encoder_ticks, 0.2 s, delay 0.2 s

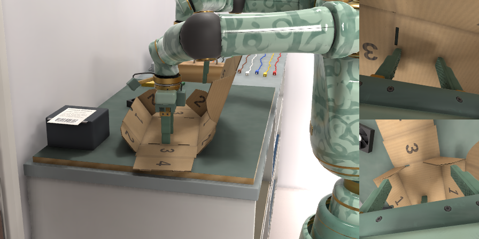R joints 101 32 -86 104 123 -113 17, 503 -113 134, 6 1 -100, -100 -4 -6, 110. L joints 102 20 -106 91 115 -88 -79, 514 69 30, -1 0 -100, 6 -100 0, 64. Torso joints 233. Base. Camera 298 1299 478, 14 -94 -31, -99 -15 1
3197,2407,1071,3235,3452,766,2243,110,3207,2275,841,3085,3357,1049,1146,64,233,0,0,2048

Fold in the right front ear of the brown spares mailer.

3157,2412,1075,3246,3385,785,2207,110,3193,2273,839,3075,3341,1059,1136,64,232,0,0,2048
